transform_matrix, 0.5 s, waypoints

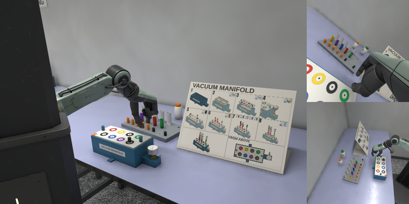R 225 -440 140, 2 -7 -100, 49 -87 7, 12, tips 19 34 148, 20 79 150, 8 52 88, -13 49 80. Base. Camera -722 -107 545, 88 -35 -31, -39 -92 -6
matrix: 0.874 0.485 0.020 0.225 0.486 -0.872 -0.065 -0.440 -0.014 0.067 -0.998 0.140; gripper: 0.012; thumb: 0.019 0.034 0.148; index: 0.020 0.079 0.150; middle: 0.008 0.052 0.088; ring: -0.013 0.049 0.080
base: 0.000 0.000 0.000

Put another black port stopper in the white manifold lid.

matrix: 0.932 0.363 0.022 0.287 0.363 -0.929 -0.067 -0.554 -0.004 0.071 -0.997 0.095; gripper: 0.013; index: 0.020 0.078 0.150; middle: 0.007 0.053 0.089; ring: -0.013 0.049 0.079
